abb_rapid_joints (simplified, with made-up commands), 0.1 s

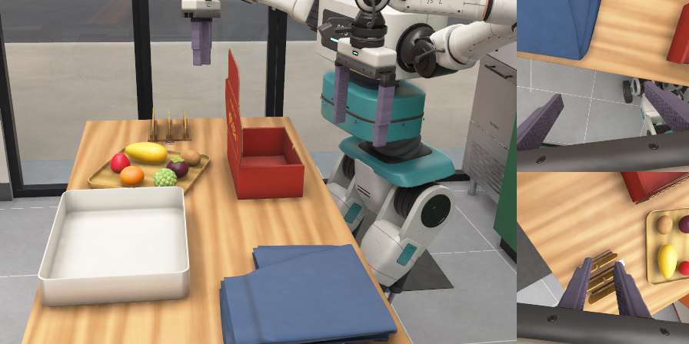R joints 112 73 -89 112 -71 98 -84, 398 -317 221, 7 17 -98, 80 57 16, 34. L joints -4 117 22 116 122 -92 33, 339 365 249, 0 0 -100, 0 -100 0, 128. Torso joints 314. Base. Camera 1058 1345 691, -41 -81 -41, -90 44 3
T_ROB_R: MoveAbsJ [112.0,73.1,-89.4,111.5,-70.8,98.0,-84.2], v10, fine, tool0;
T_ROB_R: g_MoveTo 34.0;
T_ROB_L: MoveAbsJ [-3.7,117.4,21.5,116.1,121.9,-92.0,33.0], v10, fine, tool0;
T_ROB_L: g_MoveTo 128.0;
Set_torso [314.1];
Set_base [0.0,0.0,0.0];

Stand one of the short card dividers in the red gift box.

T_ROB_R: MoveAbsJ [110.6,73.4,-90.5,112.1,-73.6,97.0,-77.2], v150, fine, tool0;
